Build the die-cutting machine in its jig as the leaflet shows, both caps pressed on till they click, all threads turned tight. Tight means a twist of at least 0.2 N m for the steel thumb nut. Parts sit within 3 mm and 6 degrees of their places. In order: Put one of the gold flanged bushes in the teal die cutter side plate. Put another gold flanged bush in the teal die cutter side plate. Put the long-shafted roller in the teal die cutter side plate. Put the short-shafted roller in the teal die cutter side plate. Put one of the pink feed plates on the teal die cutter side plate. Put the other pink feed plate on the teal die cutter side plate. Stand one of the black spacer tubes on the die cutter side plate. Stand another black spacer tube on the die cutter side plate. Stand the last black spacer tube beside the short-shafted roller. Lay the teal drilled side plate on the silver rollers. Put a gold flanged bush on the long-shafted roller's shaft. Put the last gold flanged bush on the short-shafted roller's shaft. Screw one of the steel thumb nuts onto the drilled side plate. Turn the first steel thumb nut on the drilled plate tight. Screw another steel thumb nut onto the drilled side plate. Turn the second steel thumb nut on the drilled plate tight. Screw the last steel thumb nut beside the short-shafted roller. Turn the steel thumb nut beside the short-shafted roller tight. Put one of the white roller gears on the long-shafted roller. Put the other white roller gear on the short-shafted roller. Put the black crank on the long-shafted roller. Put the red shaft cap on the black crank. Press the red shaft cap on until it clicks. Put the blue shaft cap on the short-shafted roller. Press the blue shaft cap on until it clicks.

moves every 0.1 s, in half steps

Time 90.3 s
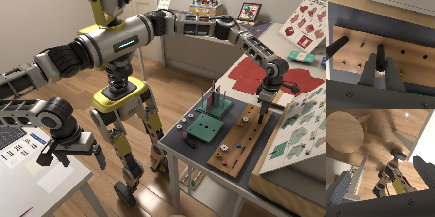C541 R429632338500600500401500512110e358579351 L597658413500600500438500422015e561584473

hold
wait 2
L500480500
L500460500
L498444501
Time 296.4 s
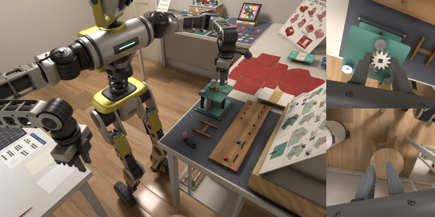C541 R429633337500600500526500596020e358578351 L558637446501600499446500416034e553590517

L468518536501528502500
L483538521501516502500
L496542507
L500528500500500500500
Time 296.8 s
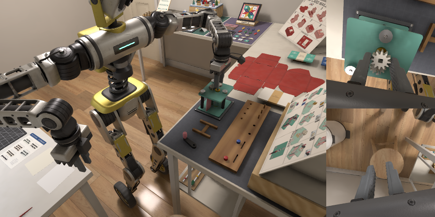C541 R429633337500600500526500596020e358578351 L555644450500600500437500422034e551589522

L499510498
hold
hold
hold
L502504499499494498500
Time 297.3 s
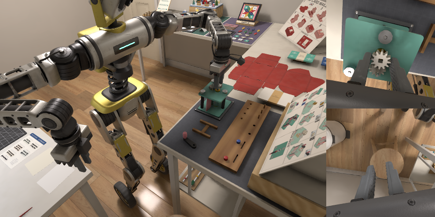C541 R429633337500600500526500596020e358578351 L555645450500600500437500422034e551589522

L502510499497490497500
L500512500497488497500
L500514500499488498500
L498516501499490498500
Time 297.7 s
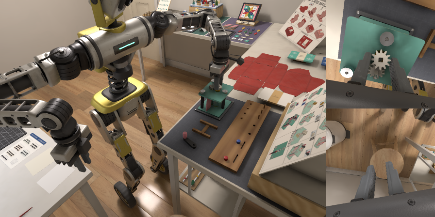C541 R429633337500600500526500596020e358578351 L555646450502600498443500418034e550589523

L500514500
L500514500
L502514499
L502516499
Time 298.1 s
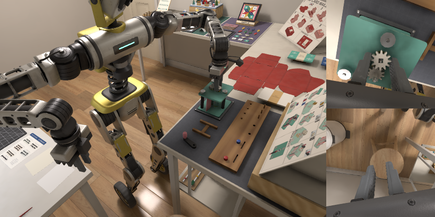C541 R428633338500600500526500596020e358578351 L555648450503600498446500416033e550590523

L502514499
hold
hold
L502504499
L502498499
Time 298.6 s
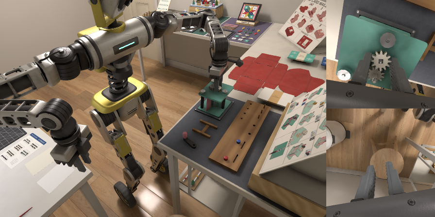C541 R428633338500600500526500596020e358578351 L555649450503600498446500416033e550590523

L502490499
L502484499
L500488500
hold
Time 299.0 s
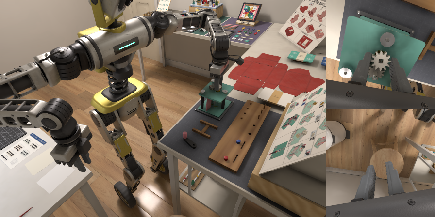C541 R429633337500600500526500596020e358578351 L555647450503600498446500416033e550589523

hold
hold
L500500500499500498500
L500502500496502493500
L500504500493502489500
